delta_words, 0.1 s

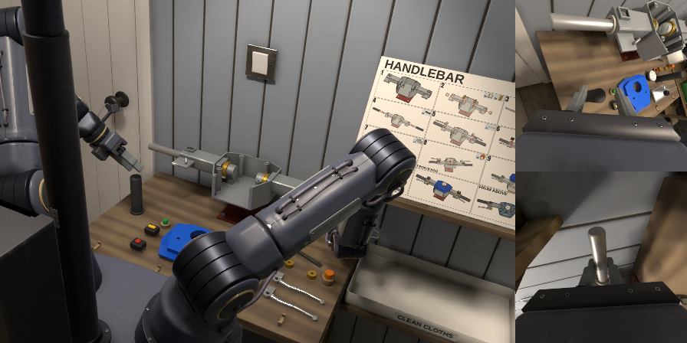R 262 709 1093, -1 16 99, -7 98 -16, 21. L -286 704 1192, 65 75 12, 60 -41 -69, 52. Base. Camera 850, 4 50 86, 100 -9 0

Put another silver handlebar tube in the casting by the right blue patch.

R left 3 up 1 away 2 tipaway 0 close 21 L left 14 down 10 near 10 tipaway 7 cw 14 tipleft 6 B500500500
